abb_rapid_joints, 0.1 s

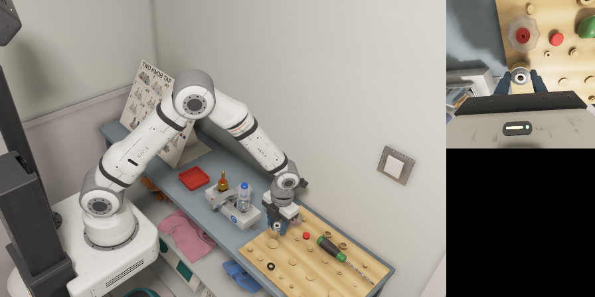R joints 38 35 107 0 38 -36, 467 -315 893, -1 0 -100, -2 -100 0, 43. Torso joints 513. Base. Camera -249 -807 1873, 54 57 -62, 74 -68 2
MoveAbsJ [37.7,35.2,107.4,-0.2,37.9,-36.1], vmax, fine, tool0;
g_MoveTo 43.1;
Set_torso [512.6];
Set_base [0.0,0.0,0.0];

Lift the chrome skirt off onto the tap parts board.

MoveAbsJ [37.6,35.5,107.3,-0.2,37.6,-36.1], vmax, fine, tool0;
g_MoveTo 33.3;
Set_base [0.2,0.0,0.0];
